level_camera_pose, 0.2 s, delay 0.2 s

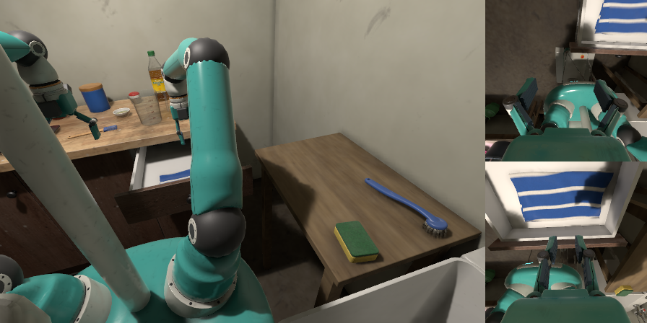R -222 393 724, 3 100 -8, 96 0 27, 32. L -478 285 543, 0 100 0, 96 0 27, 96. Camera 1367, -3 57 82, 100 6 0
R445598431503600492596500527032 L380571386500600500596500527096

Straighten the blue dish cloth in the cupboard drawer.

R442601429502600491592501538018
